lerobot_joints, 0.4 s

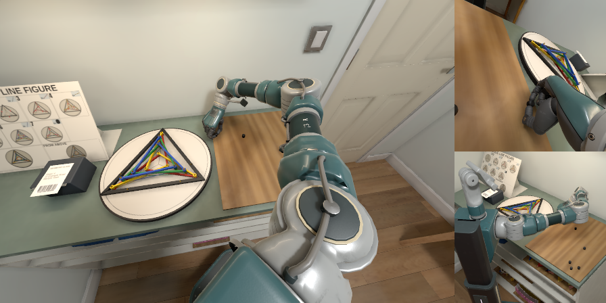R joints 84 64 -101 64 134 -84 -107, 505 -376 5, -1 4 -100, -16 99 4, 4, tips 18 32 106, 18 59 108, 6 43 73, -10 40 66, -22 39 59. Torso joints 627. Base. Head -45 51. Camera 107 -59 522, 44 -44 -78, -71 -71 0
{"j1.pos": 83.6, "j2.pos": 63.5, "j3.pos": -100.6, "j4.pos": 63.8, "j5.pos": 133.6, "j6.pos": -83.6, "j7.pos": -107.3, "grip.pos": 5, "thumb_x.pos": 17.6, "thumb_y.pos": 31.7, "thumb_z.pos": 106.3, "index_x.pos": 18.5, "index_y.pos": 59.0, "index_z.pos": 107.6, "middle_x.pos": 6.4, "middle_y.pos": 43.1, "middle_z.pos": 73.3, "ring_x.pos": -9.5, "ring_y.pos": 40.0, "ring_z.pos": 65.7, "little_x.pos": -21.6, "little_y.pos": 39.1, "little_z.pos": 59.3, "t1.pos": 626.5, "forward.pos": 0.0, "left.pos": 0.0, "turn_left.pos": 0.0, "pan.pos": -44.9, "tilt.pos": 51.1}

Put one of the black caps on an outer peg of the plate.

{"j1.pos": 84.6, "j2.pos": 64.0, "j3.pos": -100.2, "j4.pos": 64.6, "j5.pos": 133.3, "j6.pos": -84.4, "j7.pos": -106.2, "grip.pos": 0, "thumb_x.pos": 18.6, "thumb_y.pos": 35.7, "thumb_z.pos": 104.3, "index_x.pos": 19.5, "index_y.pos": 54.0, "index_z.pos": 105.6, "middle_x.pos": 6.4, "middle_y.pos": 43.2, "middle_z.pos": 68.0, "ring_x.pos": -9.5, "ring_y.pos": 40.0, "ring_z.pos": 60.4, "little_x.pos": -20.5, "little_y.pos": 40.4, "little_z.pos": 55.0, "t1.pos": 626.5, "forward.pos": -0.1, "left.pos": 0.1, "turn_left.pos": 0.0, "pan.pos": -44.8, "tilt.pos": 51.1}
